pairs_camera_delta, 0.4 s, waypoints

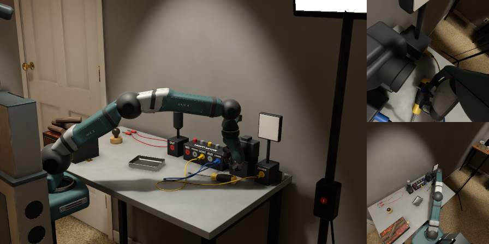R 166 169 1562, -37 65 66, 56 72 -40, 0, tips 19 35 106, 19 55 108, 7 45 63. Camera 669, 1 -96 -28

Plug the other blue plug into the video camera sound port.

position x=+12 y=+13 z=+12 rotation rx=+0.0 ry=+0.1 rz=-0.2 thumb thumb_x=-1 thumb_y=+9 thumb_z=-4 index index_x=+3 index_y=-11 index_z=-7 middle middle_x=+0 middle_y=+0 middle_z=-1
